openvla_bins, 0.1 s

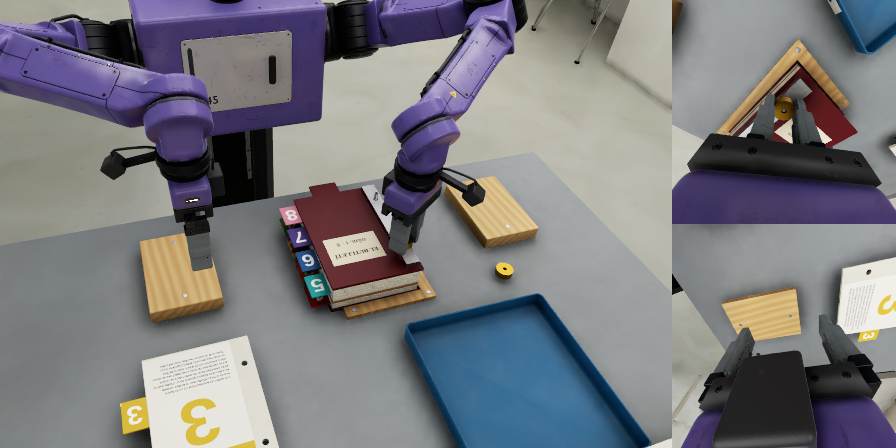R -202 17 833, -6 73 68, 32 66 -68, 94. L 110 24 932, -6 73 68, -60 52 -61, 27. Base. Camera 726, 6 -73 -68

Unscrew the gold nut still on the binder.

128 128 128 128 128 128 255 128 128 128 131 97 99 0 128 128 128
